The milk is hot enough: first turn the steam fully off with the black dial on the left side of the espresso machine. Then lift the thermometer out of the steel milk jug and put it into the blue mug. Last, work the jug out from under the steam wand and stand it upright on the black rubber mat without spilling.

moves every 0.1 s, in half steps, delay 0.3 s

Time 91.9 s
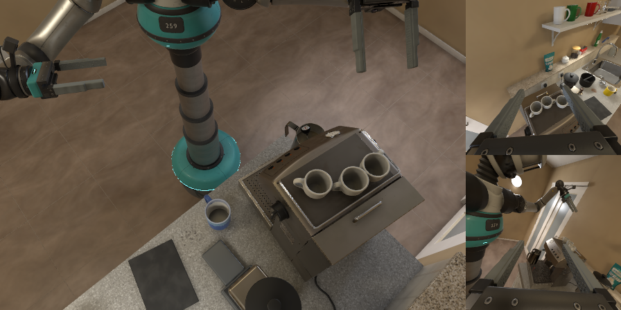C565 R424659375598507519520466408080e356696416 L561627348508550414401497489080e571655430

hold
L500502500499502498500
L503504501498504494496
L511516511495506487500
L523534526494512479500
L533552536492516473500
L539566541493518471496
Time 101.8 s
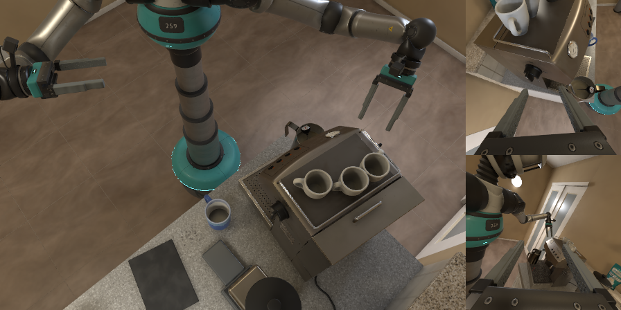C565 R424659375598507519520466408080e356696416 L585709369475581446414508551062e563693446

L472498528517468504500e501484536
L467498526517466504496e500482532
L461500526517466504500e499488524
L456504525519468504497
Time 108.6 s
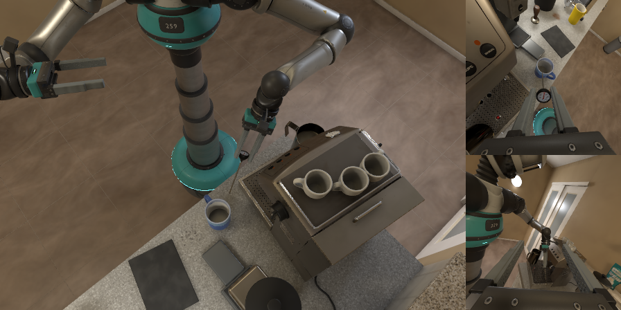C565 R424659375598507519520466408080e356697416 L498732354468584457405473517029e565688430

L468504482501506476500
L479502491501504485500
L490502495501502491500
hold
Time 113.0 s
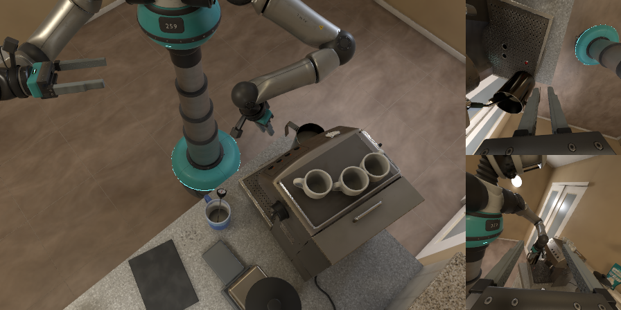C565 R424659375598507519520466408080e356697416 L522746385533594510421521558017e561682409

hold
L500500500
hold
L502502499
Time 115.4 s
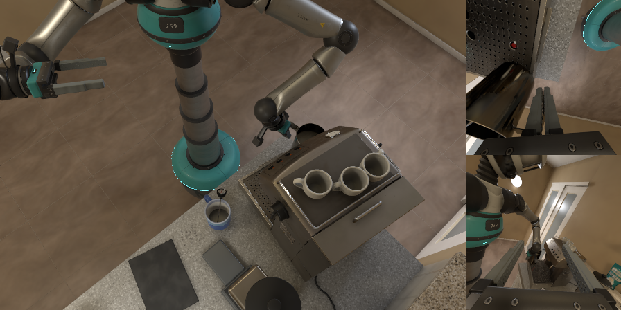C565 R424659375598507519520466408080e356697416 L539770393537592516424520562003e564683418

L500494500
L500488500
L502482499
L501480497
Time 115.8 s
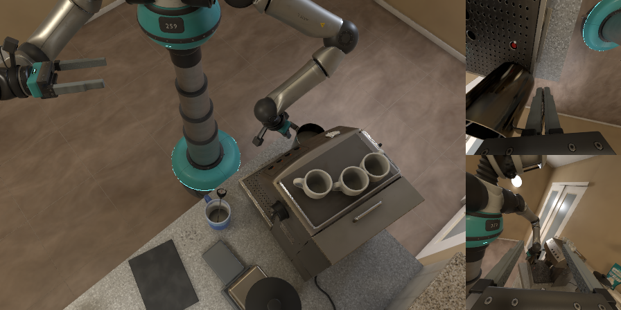C565 R424659375598507519520466408080e356697416 L539770393537592516424520562003e564683418

L501486497499500496500
L499488498
hold
L501494497496500495500
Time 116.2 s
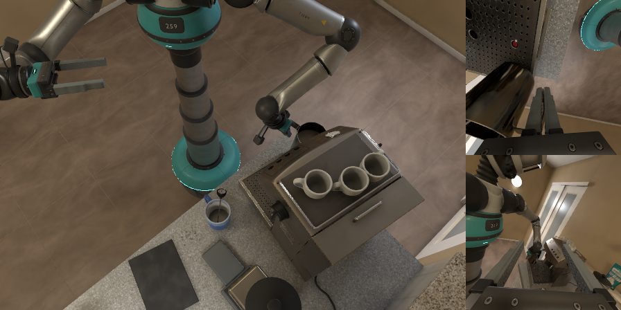C565 R424659375598507519520466408080e356697416 L539768393535592517424518562003e565681419

L502496499495500493500
L500496500
hold
hold
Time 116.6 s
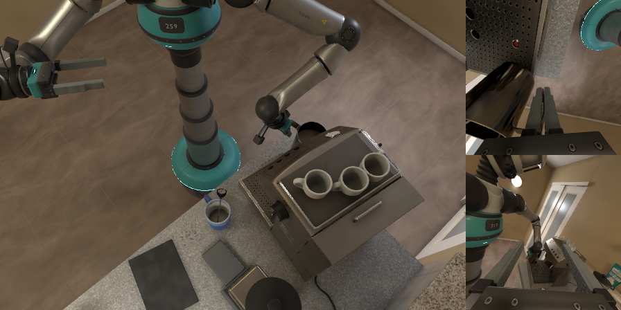C565 R424659375598507519520466408080e356697416 L539767393536592517424519562003e565681419

L501496497499500496500
L505494496500498496500
L512492491505498492500
L518490491511498489500
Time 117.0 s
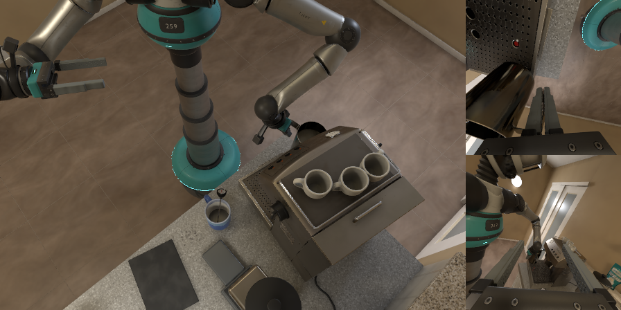C565 R424659375598507519520466408080e356697416 L539767393537592516424519562003e565681419

L521488494516498485500
L523486500521498481500
L522486502520500479500
L522486507519502478500
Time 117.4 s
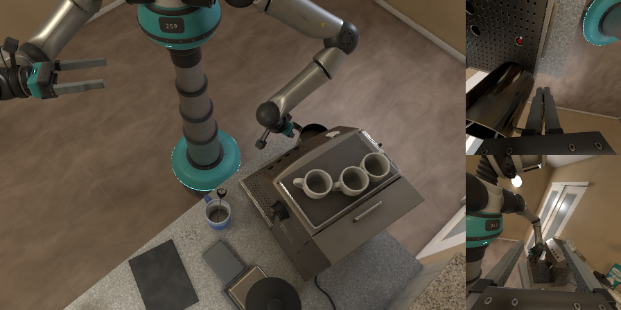C565 R424659375598507519520466408080e356697416 L542766392540589524423517562003e564682417

L521486509519502478500
L517486511517502478500
L515484511517502476500e482510475
L517484515516502475500e480504471
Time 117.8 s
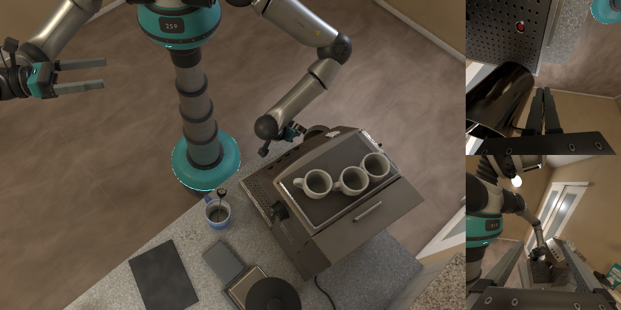C565 R424659375598507519520466408080e356697416 L547764393551577538426517565003e560686412

L518490519514504475500e482506477
L518500523512506476500e485508482
L518512525505506481500e489506487
L517522528499506487500e494504496
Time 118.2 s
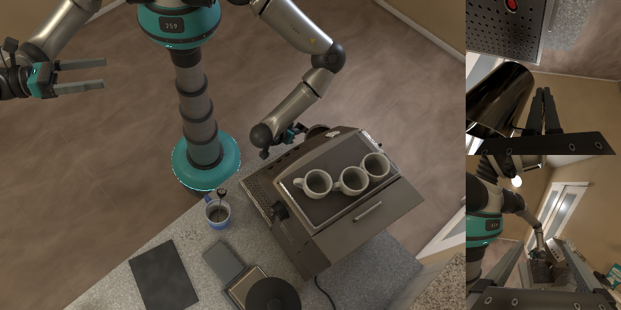C565 R424659374598507519520466408080e356696416 L550761396562562547430519568003e556689407

L514530527497508493500e500506504
L513532523496508495500
L515532522497506497500
L517530521499504496500
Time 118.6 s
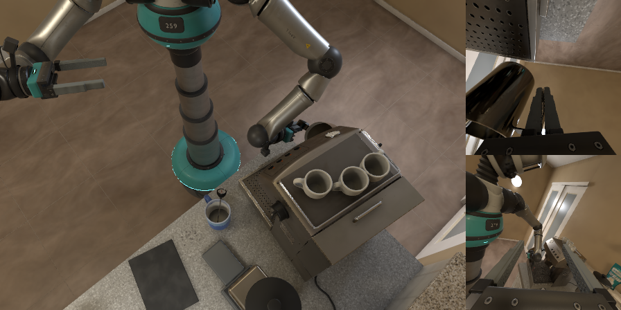C565 R424659375598507519520466408080e356696416 L554765401570554546435522573003e554690405

L519530521501504497500
L516532520502502499500
L516530524501502502500
L510528531500500504500
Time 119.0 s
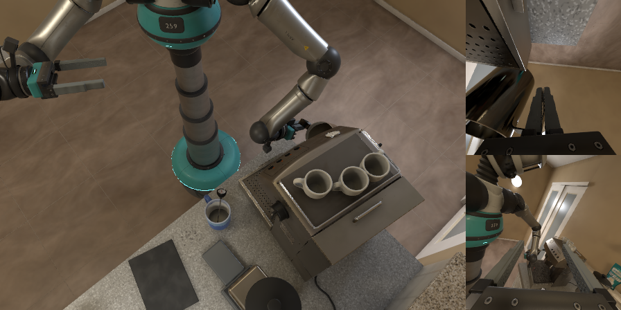C565 R424659375598507519520466408080e356696416 L558773406573554543438522576003e554693407

L499518537498498507500
L486508542495494510500
L477498541494492511500
L473490536491492510500
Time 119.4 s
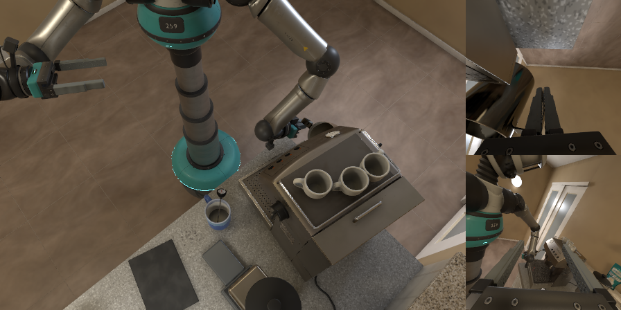C565 R424659375598507519520466408080e356696416 L561781412570556544438517577003e554695409

L468484529490494508500
L464480524490494508500
L460478520488494509500
L456476515486496508500
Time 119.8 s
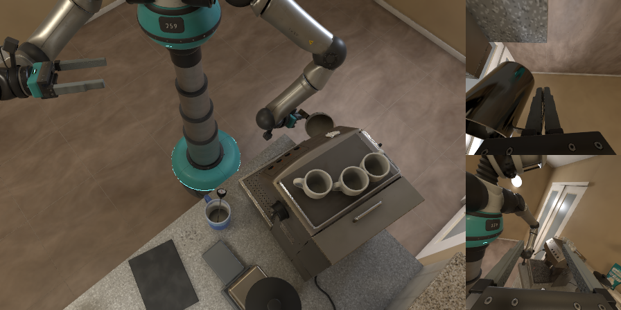C565 R424659375598507519520466408080e356696416 L556780421561565545433513573003e558691414

L450474509484496508500
L442472501484498508500
L437472492483500506500
L432470485481500507500
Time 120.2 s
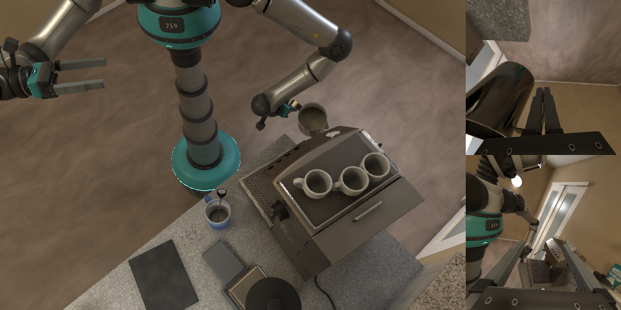C565 R424659375598507519520466408080e356696416 L547776425554574541429513570003e562687417

L429468476476500509500
L424468469474502510500
L422474459481508507500
L422482448488512502500
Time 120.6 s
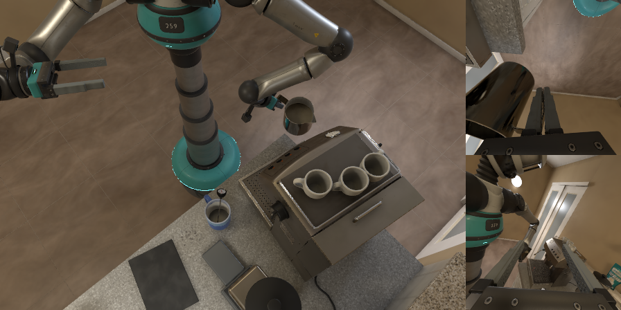C565 R424659375598507519520466408080e356696416 L533770423547583531428516567003e562687417

L422486442494516500500e445542440
L420488443498520501500e437530430
L416488449498522501500e425516415
L413486456497522499500e415502408
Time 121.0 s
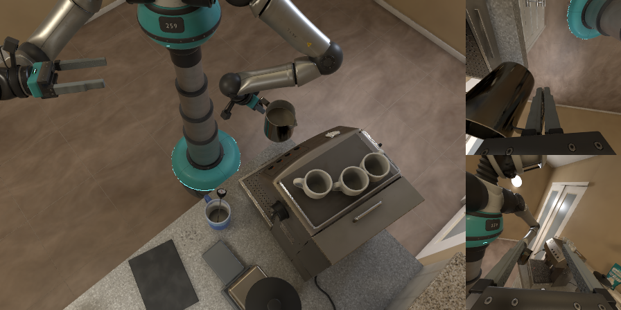C565 R424659375598507519520466408080e356696416 L516766414543588518431520570003e556693411

L411484459496522500500e412490411
L412482461496524501500e406474416
L413480458496528501500e402462422
L416478455496528500500e400448429
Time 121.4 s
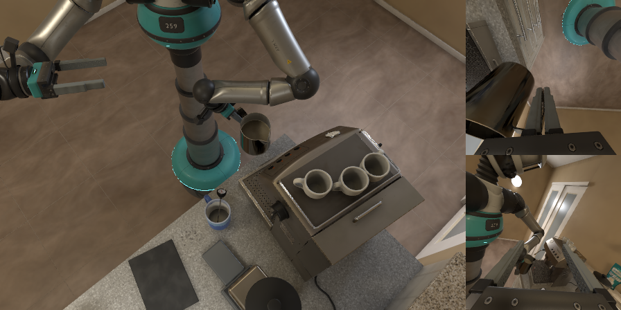C565 R424659375598507519520466408080e356696416 L498764403544589511443518580003e539697394

L418478448496530500500e406448444
L423476440494532500500e422462465
L429476433494532500500e438472479
L437476426494532500500e450472483
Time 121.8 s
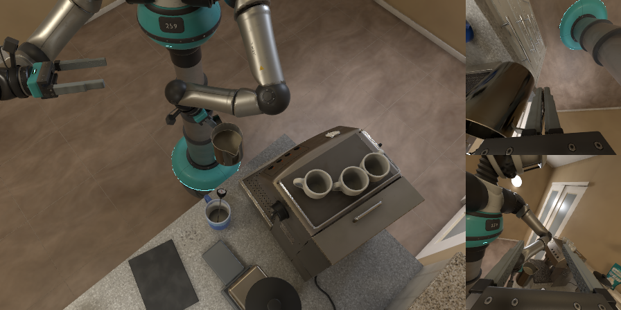C565 R424659375598507519520466408080e356696416 L479760394543590502461517590003e518689377

L443478419494532500500e460470485
L450478414494532500500e470468488
L457478410494530500500e479468491
L463480409494530500500e482468492
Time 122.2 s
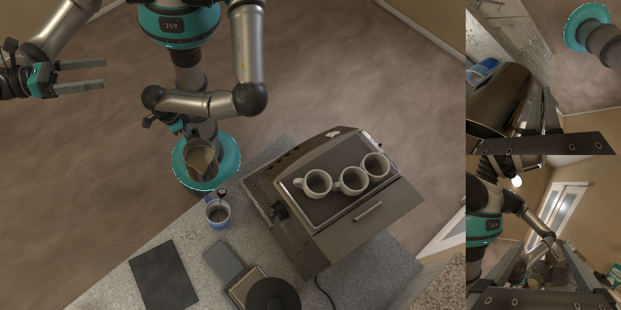C565 R424659375598507519520466408080e356697416 L464756379541591490484518597003e504682372

L470480406494530500500e484470493
L473480403494528500500e490474495
L476482404494526502500
L478482403494526502500
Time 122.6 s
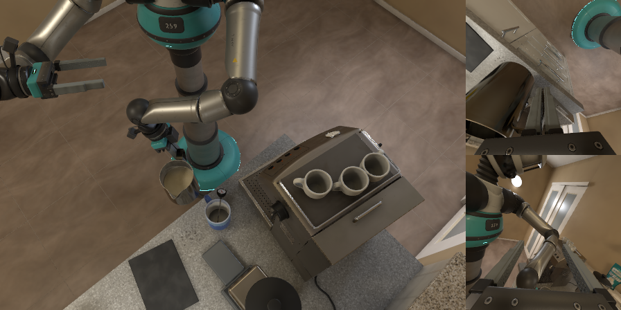C565 R424659375598507519520466408080e356696416 L455752359536591481507518598003e497676370

L482482404494526500500
L485482401492526501500
L488484402494526502500
L492484400494524502500
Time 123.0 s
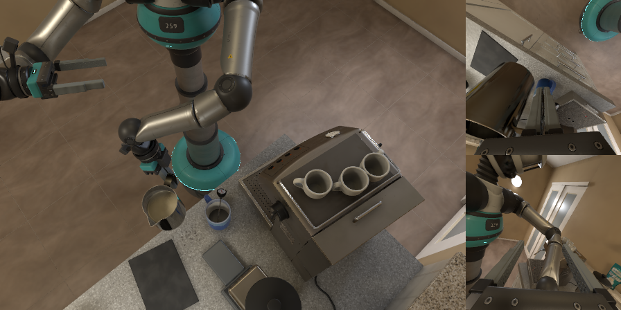C565 R424659375598507519520466408080e356696416 L450749339531592474527517595003e494672369

L491486403493522503500
L491486409493522503500
L493488426494518502500
L496490444494512502500
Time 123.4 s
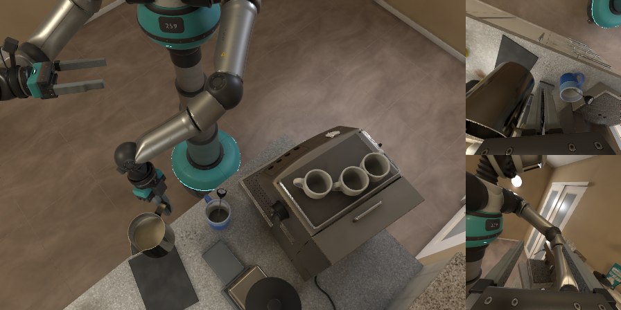C565 R424659374598507519520466408080e356696416 L448747318525592469544518588003e489671369

L497492465494508502500
L497494480
L496496491494502502500
hold
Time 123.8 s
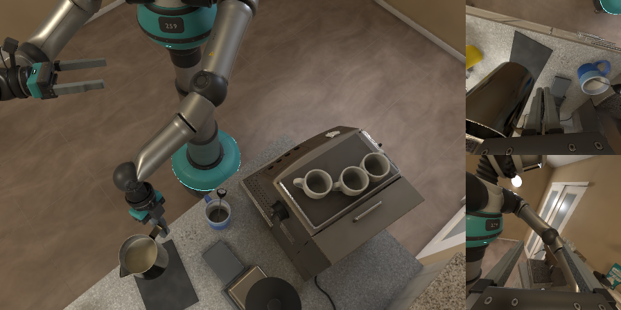C565 R424659374598507519520466408080e356696416 L447745303521592466554518582003e480672372

L499496498495500504500
L499496498
hold
L497496497495500504500
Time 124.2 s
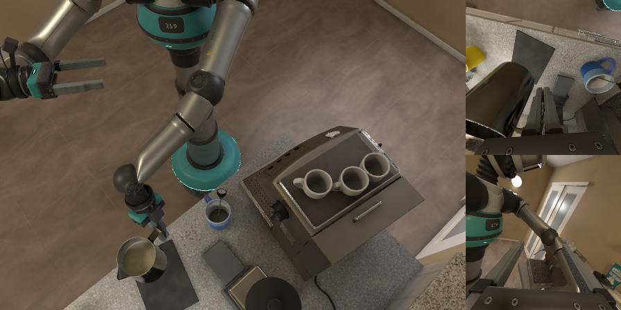C565 R423659374598507519520466408080e356696416 L447745302520591465556519581003e478673372

hold
R501502502 L499498498
R501512502e500514500 L497508499e496514500
R499526503e498528501 L497522499e494528500
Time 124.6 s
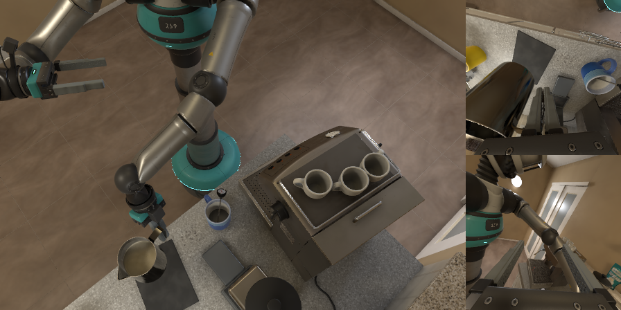C565 R423659374598507519520466408080e356696416 L447745302519592464555520581003e479673372

R498540501e498538501 L497536499497500503500e496536500
R500542500e499538503 L499536496e499540498
R503536501e498534501 L499530496e500534500
R501530502e497532499 L499526498e501530497
